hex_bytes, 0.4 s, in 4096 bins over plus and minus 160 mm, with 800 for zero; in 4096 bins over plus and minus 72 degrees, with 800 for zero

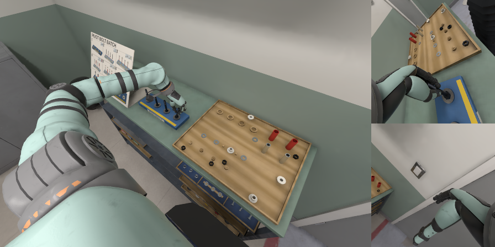R 506 73 -24, 0 100 0, 64 0 76, 81, tips 13 -10 103, 18 89 104, 3 90 105. L -67 505 485, -15 98 13, -96 -18 24, 1, tips 13 -32 104, 21 -46 105, 5 -46 106. Base. Head 40 47. Camera 581, -5 77 63, 100 6 0

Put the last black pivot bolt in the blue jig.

8008008008008008000008008008008008008008008008007C787384092888C800FFF800800800800800800800800800800800800800800
